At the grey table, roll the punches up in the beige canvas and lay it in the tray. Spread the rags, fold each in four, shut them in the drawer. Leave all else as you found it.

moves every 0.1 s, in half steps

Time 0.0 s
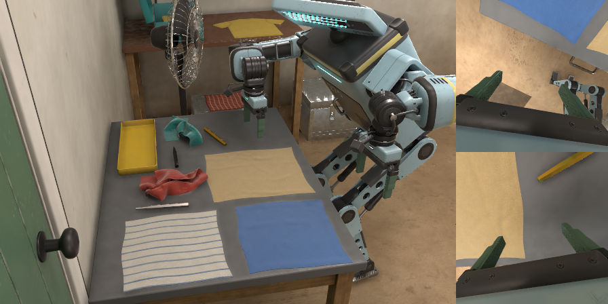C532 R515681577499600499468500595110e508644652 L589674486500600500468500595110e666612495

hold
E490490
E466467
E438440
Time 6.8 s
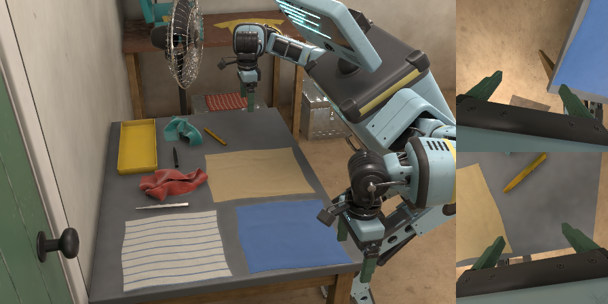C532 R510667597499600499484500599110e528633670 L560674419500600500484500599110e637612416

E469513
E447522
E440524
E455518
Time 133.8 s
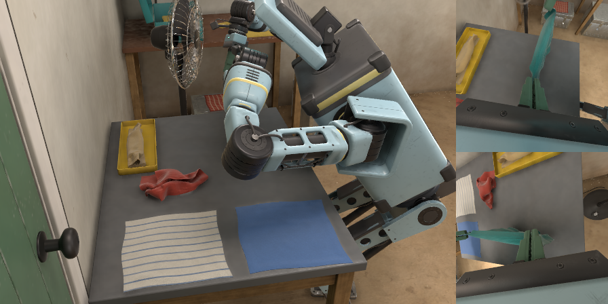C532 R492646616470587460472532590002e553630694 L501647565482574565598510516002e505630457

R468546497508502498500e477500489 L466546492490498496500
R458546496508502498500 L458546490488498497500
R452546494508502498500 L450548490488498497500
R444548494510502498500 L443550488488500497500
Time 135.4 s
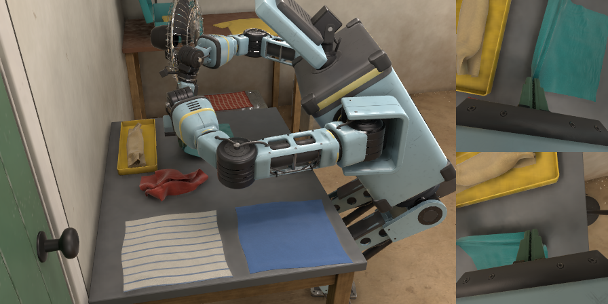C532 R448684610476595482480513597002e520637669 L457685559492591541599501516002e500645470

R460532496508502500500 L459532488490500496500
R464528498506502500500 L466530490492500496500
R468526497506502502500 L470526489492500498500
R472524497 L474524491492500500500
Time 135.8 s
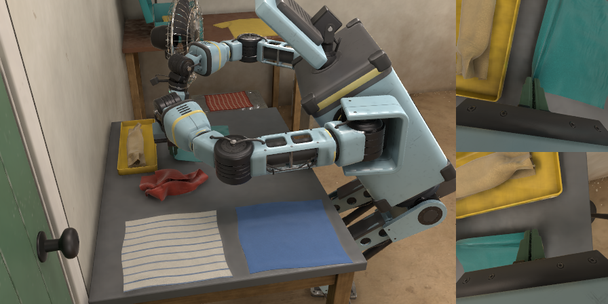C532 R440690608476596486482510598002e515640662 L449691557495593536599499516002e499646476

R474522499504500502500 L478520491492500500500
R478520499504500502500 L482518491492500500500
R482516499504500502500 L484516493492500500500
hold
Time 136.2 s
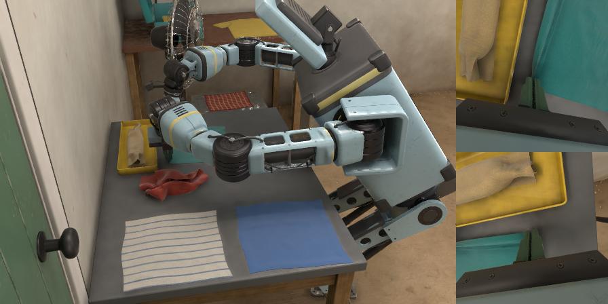C532 R436694607476596488482508598002e513642658 L445695557495595532599500516002e498647481

R496504502 L496504494496500500500
hold
R498500502502500500500
hold
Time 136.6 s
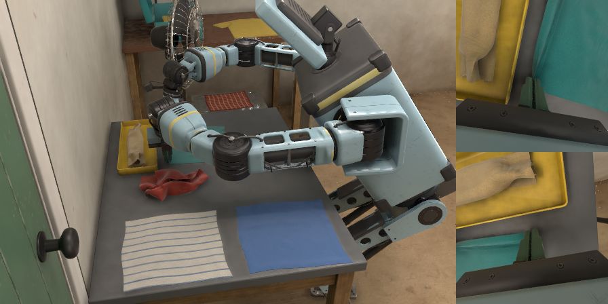C532 R435695607476596488482507598002e512642658 L445696556495595531599500516002e498647481

hold
R498504502506502502500 L498504496
R498508502510502502500 L498506496
R498506500512502501500 L496508494
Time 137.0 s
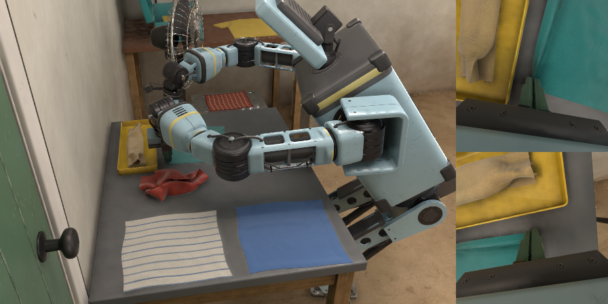C532 R435696607475597492483503598002e512642657 L445696556495595531599500516002e498648481

R498504502510502502510 L496508494498500500510
R498504502506500502507 L498504496498500500506
R498502504504500502500 L498502496
R500500500502500502497 L498500498498500500500
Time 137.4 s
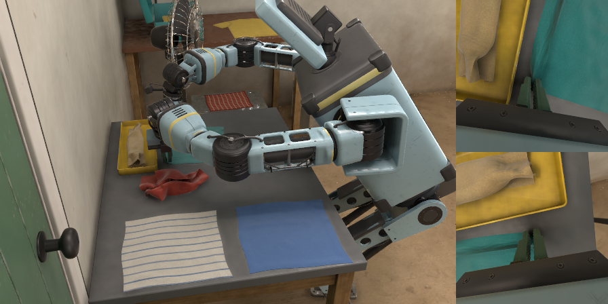C532 R435696608474597496484499599002e511641656 L444697556495595530599500516007e498648481

hold
R500500500500500500507
hold
hold
R498500500500500500497
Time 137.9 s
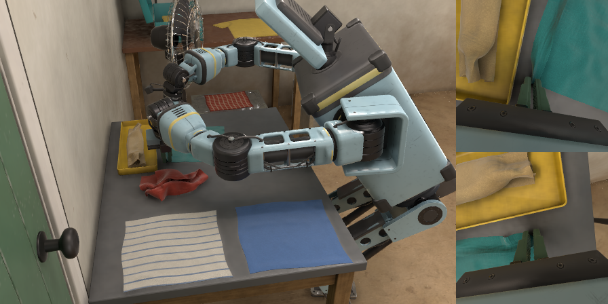C532 R435696608474596497484499599008e511641656 L444697556495595530599500517007e498648482

hold
hold
R500500498500500500507
hold
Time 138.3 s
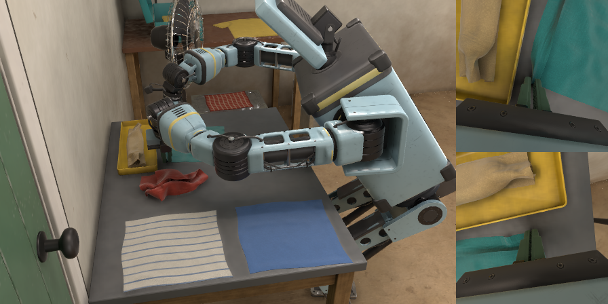C532 R435696607474596497484499599007e511641656 L444697556495595530599500517007e498648482

R500500500
R500500502500500500497
hold
R500500500500500500506
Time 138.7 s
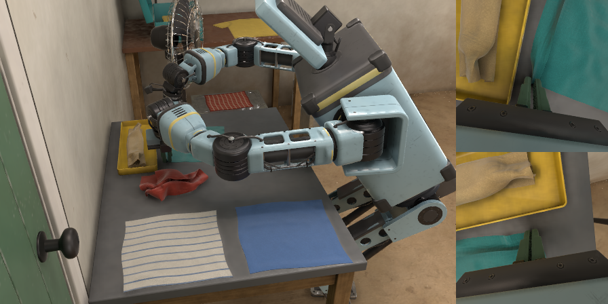C532 R435696608474596497484499599002e511641656 L444697556495595530599500516007e498648482

hold
R500500500500500500508 L500500500500500500508
hold
R500500502500500500507 L500500500500500500514
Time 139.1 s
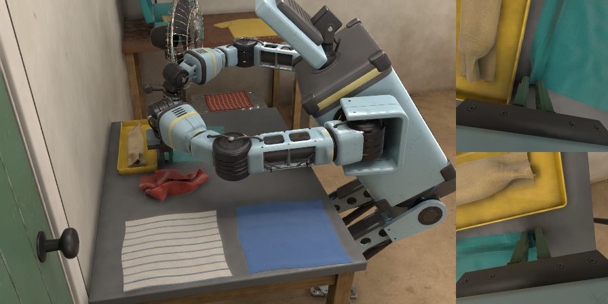C532 R435696608474596497484499599014e511641656 L444697556495595530599500516015e498648482

R500500504 L498500500
R500500506500500500507 L498500500500500500507
R498500506
R498500506
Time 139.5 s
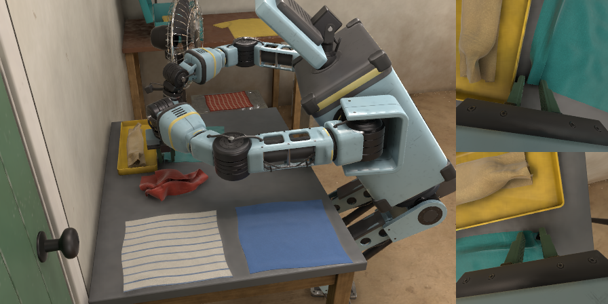C532 R435696609474596497484499599028e511641656 L444697556495595530599500516029e498648482

hold
hold
hold
hold
R502484498 L502484498e500482494
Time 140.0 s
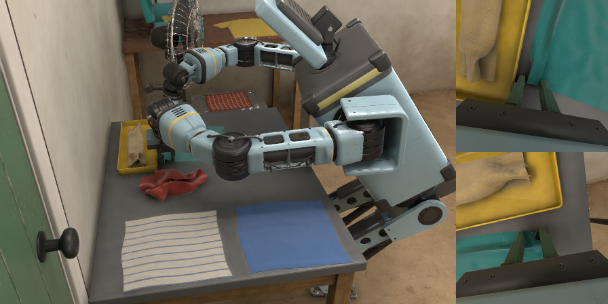C532 R435696609474597497484499599028e512641656 L444697556495595530599500516029e498648482

R504466498 L504466498e502476490
R504456498 L504456496502500500500
R504460496 L504460494
R506462494498500498500 L502462490
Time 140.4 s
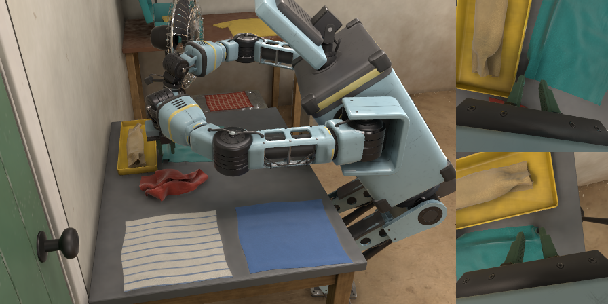C532 R436687608474596496484499599028e512637657 L445688555495595530599500516029e498643480

R506464492 L501464486
R505462488494508498500 L501462480498500502500
R509464480488516497500e500478496 L503464472498500504500
R511466469484518495500e500484496 L502466456496500504500
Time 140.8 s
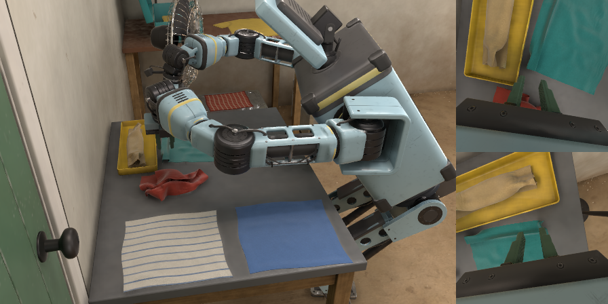C532 R438679605476597492491506599028e512633656 L445680549493595529599502516029e498639476

R512466457484518495500e496488490 L501466442496500506500e512478451
R514468449484520495500 L501468430496500504500
R513462441484520497500 L500464420496500504500
R517468435484518495500 L502468410494500504500
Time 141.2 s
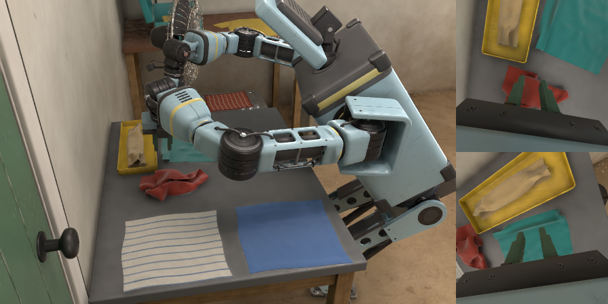C532 R441671593477596483506519598028e511631653 L445673533489596526598507516029e502635465

R515470435486518495500 L500470410494500504500
R510482460490510498500 L500482444
R503494488496504500500
L500500502500500500500
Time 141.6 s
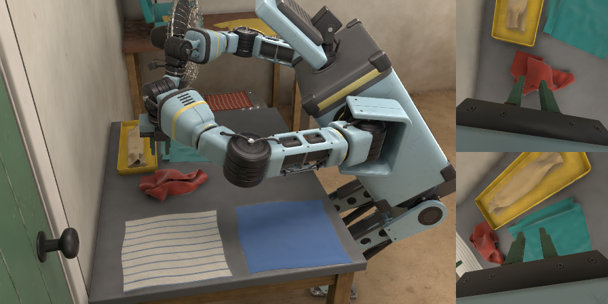C532 R443668586478595479513525596028e510630650 L445669523488596524598508516029e505634456

hold
L500502500500498500500
L494506502500486500500
L490510506502474500500e498496504
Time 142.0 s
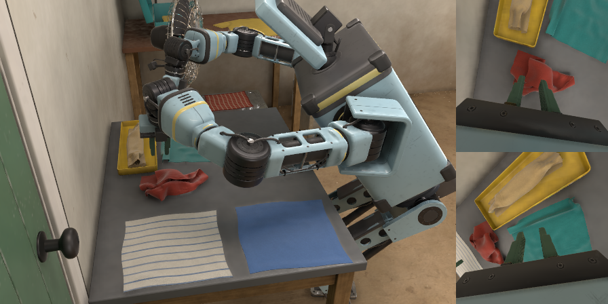C532 R443668586478595479513525596028e510630650 L445670523486596524597508523029e505634457

L488512507502470500500e500496502
L488510507502468502500
L488512507502468500500
L488510505502470500500
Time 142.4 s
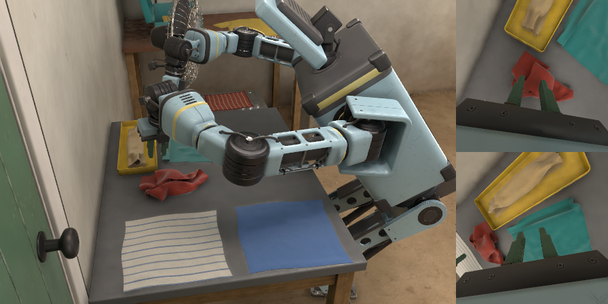C532 R443668586478595479513525596028e510630651 L442673525481596521588508546029e505634458

L488512505502470500500
L488512505502468500500
L488512507502468500500
L488510507502468502500
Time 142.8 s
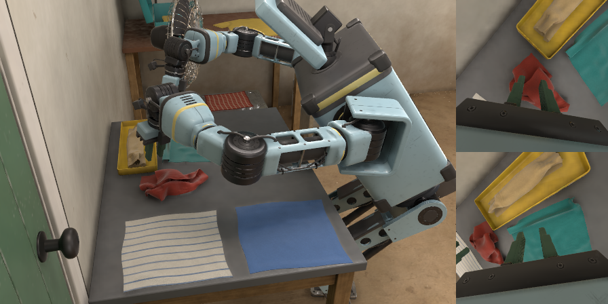C532 R443668586478595479513525596028e510630651 L439675526476596517575507566029e504635460

L488510507502470502500e496494510
L490510506502470500500
L488510505502468500500
R500502500 L488512505502468500500
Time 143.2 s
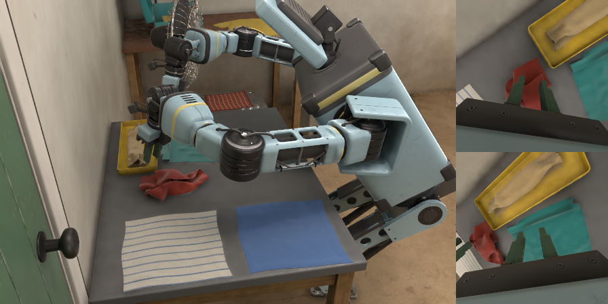C532 R443668586478595479513525596028e510629651 L437678527472595513557505582029e503634462

L488512507502470500500
L490510506502470500500
L490510506502468502500
L488512505502468502500
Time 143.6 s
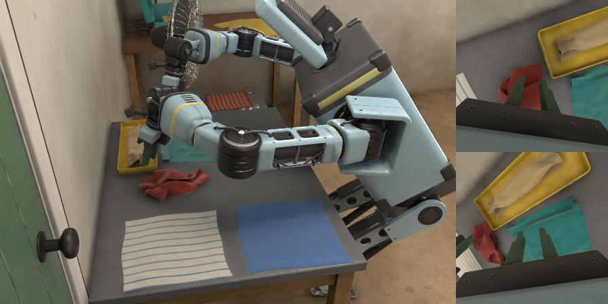C532 R443668586478595479513525596028e510630651 L435680529470595507535504594029e501635466

L488512505502470500500
L488512507502470500497
L490510506502470500500e495496520
L488510507502468500500
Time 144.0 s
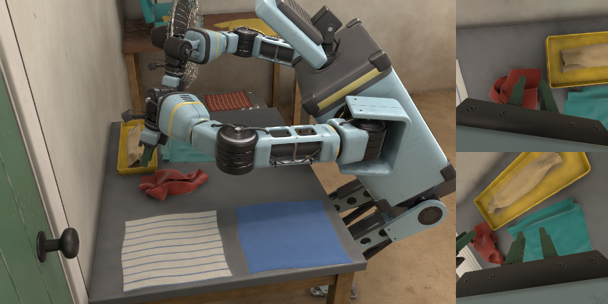C532 R443668586478595479513525596028e510630651 L432682530469595502515503599026e500636471

L488510507502468502500
L490512506502470502500
L488512505502470500500
L490510504502472500500
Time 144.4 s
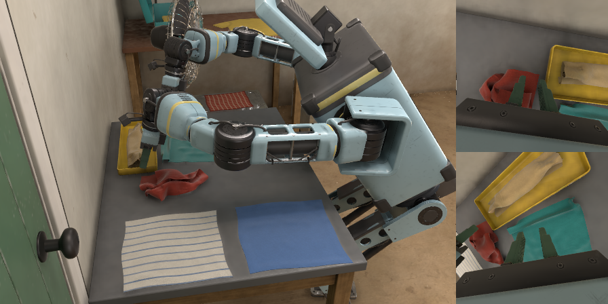C532 R443668586478595479513525596028e510630651 L429685531469595496489501599026e499637476

L494506504502482500500
hold
hold
hold
L500510500
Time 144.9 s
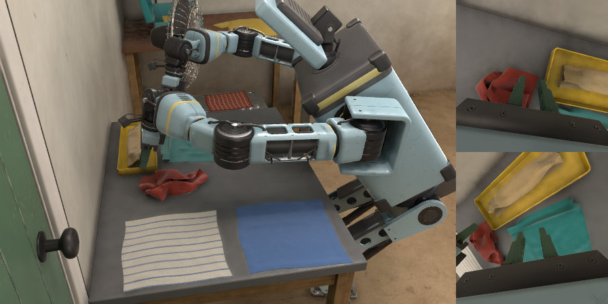C532 R443668586478595479513525596028e510630651 L429686532470595495483500599026e498637478

L498522500
L498526500
L500526500
L500526500
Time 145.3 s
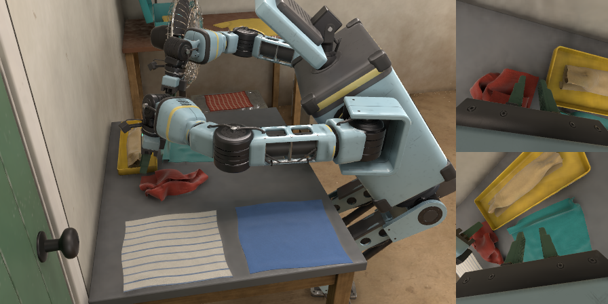C532 R443668586478595479513525596028e510630651 L429691532470595495484500599026e498640478

L500526500
L500526500e498506502
L500524500
L498514500
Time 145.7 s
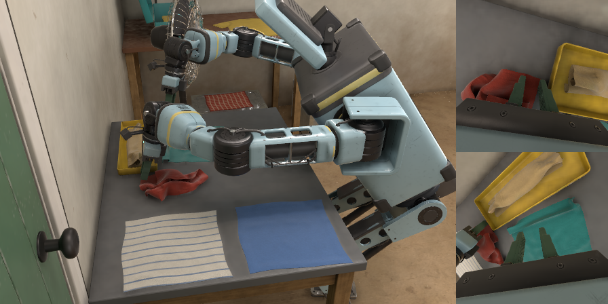C532 R443668586478595479513525596028e510630651 L429696532470595495484500599026e498642478

hold
L500500500
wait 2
L500502500
L498504500
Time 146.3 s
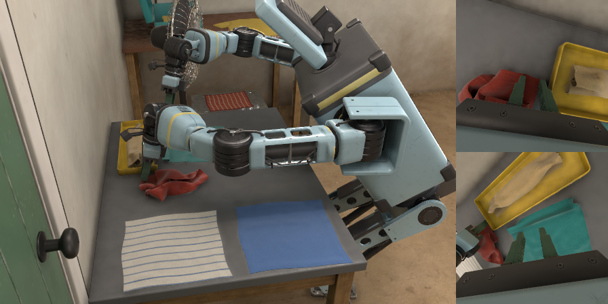C532 R443668586478595479513525596028e510630651 L429697532470595495484500599026e498642478

L498506500
L498508500
L498508500
L498506500500500500496
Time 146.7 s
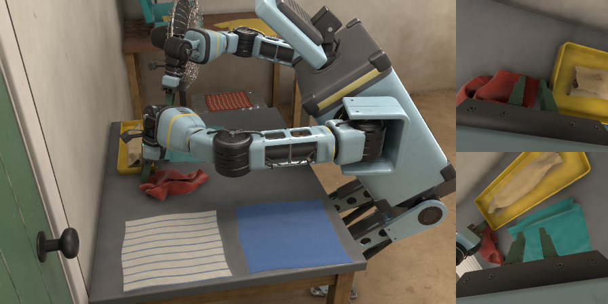C532 R443668586478595479513525596028e510630651 L428698532470595495484500599026e498643479

L498508500
hold
hold
L498506498500500500496
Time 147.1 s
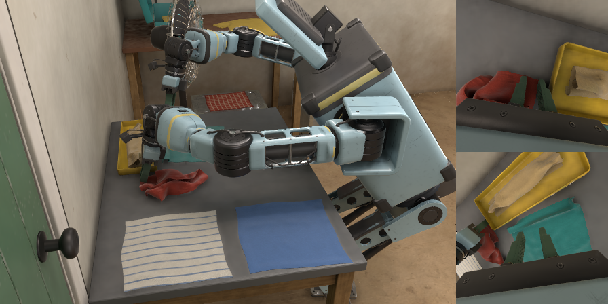C532 R443668586478595479513525596028e510630651 L428698532469595495484500599018e498643479

hold
L500508498500500500496
hold
L500508498500498500497
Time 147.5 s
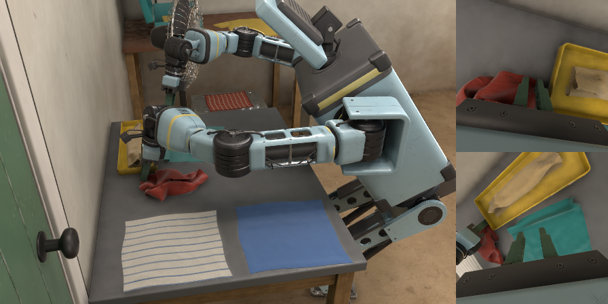C532 R443668586478595479513525596028e510630651 L428698532469595495484499599011e498643478

hold
L500508498498500498497
hold
L500508500500500500497
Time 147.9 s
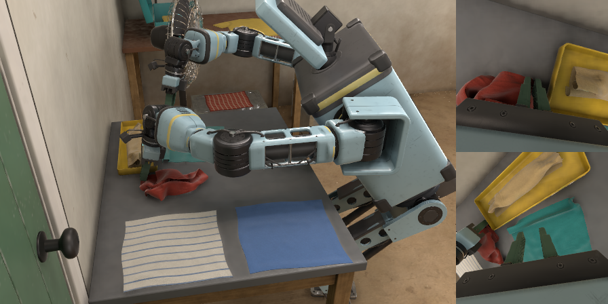C532 R443668586478595479513525596028e510630651 L428698532469595495483500599002e498643479

L500510498500500500500
L500508498
hold
L500508500500500498497
hold
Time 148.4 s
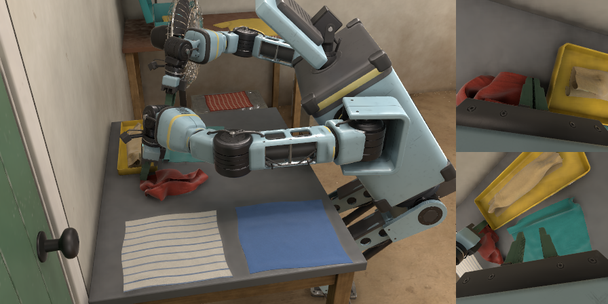C532 R443668586478595479513525596028e510630651 L428698532469595495483499599002e498643479

hold
L500510498498500500505
hold
hold
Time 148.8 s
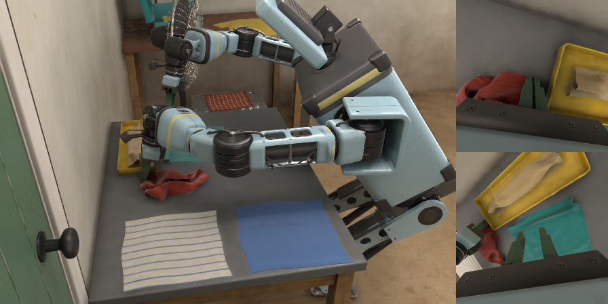C532 R443668586478595479513525596028e510630651 L428698532469595495483500599002e498643479

hold
hold
L502476494500500502500
L505452488502502504500
L505434486
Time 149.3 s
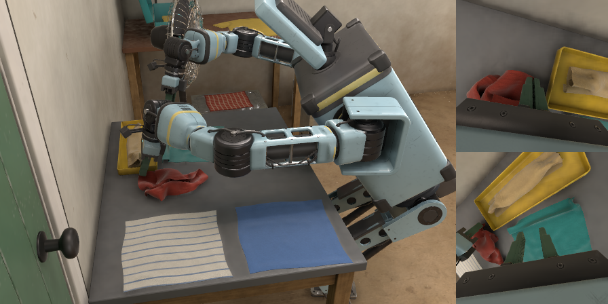C532 R443668586478595479513525596028e510630651 L429692530467594496484499599002e498641476

L509436488502502504500
L512434491502500504500
L512436491502500504500e507464480
L512434491502502504500
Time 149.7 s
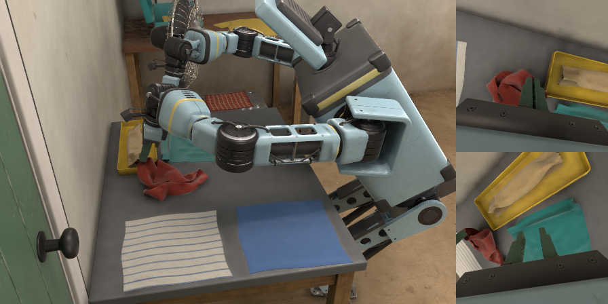C532 R443668586478595479513525596028e510630651 L431677528464593498485497599002e500634471

L514434491502502506500
L516434493504502510500
L518436493505504514500
L520434493505506516500
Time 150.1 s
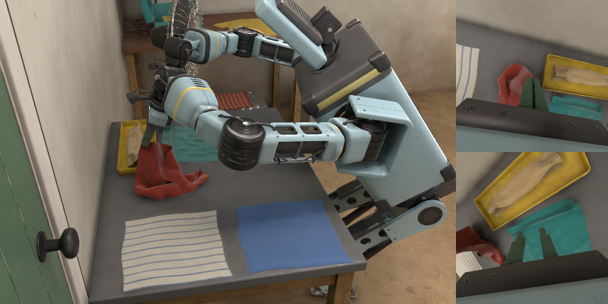C532 R443668586478595479513525596028e510630651 L435662526456590502488492599002e503629465

L524436497505506516500e519472467
L528436497505506516500e520472465
L530436497505506516500e521474467
L534436499507506516500
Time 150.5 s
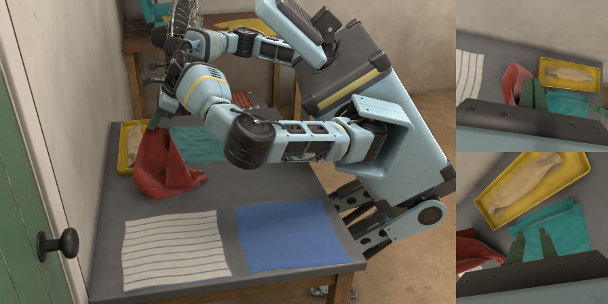C532 R443668586478595479513525596028e510630651 L441648525445583507494487599002e507623457

L538434500507506518500
L540438500505506518500
L542436500505506516500
L546436500505506516500
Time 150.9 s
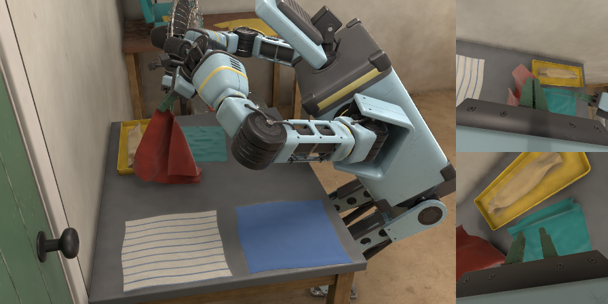C532 R443668586478595479513525596028e510630651 L450634525435575513500483599002e511619451

L548436502505506516500e523476477
L550436504505506516500e523472481
L552436504505506516500e521474485
L556436504507506516500e523476483
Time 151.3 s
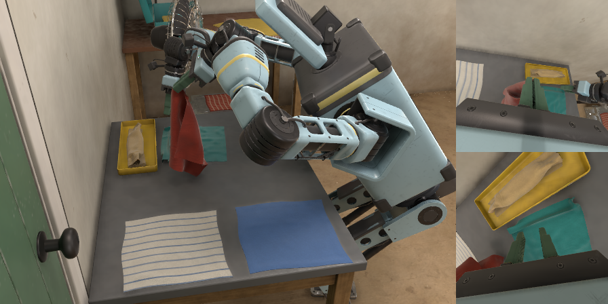C532 R443668586478595479513525596028e510630651 L462619526427566519507480598002e516613446

L552440506507506516500
L532464503
L510488502
L500500500500500500500
